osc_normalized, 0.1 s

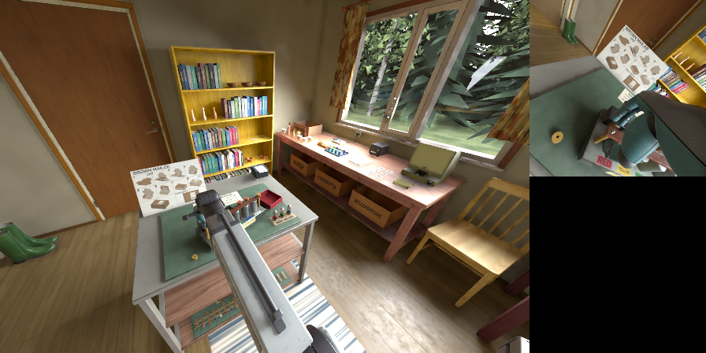R 668 -38 192, 1 0 -100, 100 -4 1, 36, tips 15 22 122, 24 73 123, 7 74 123, -8 31 78, -18 32 70. Base. Camera 24 114 797, 67 -54 -51, -63 -78 0

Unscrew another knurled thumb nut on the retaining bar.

[0.011, -0.075, 0.035, -0.004, 0.003, -0.075, 0.22, 0.000, 0.000, 0.000, 0.000, 0.000, 0.000, 0.000, 0.000, 0.000, 0.000, 0.000, 0.000, 0.000, 0.000, 0.000, 0.000, 0.000, 0.000]
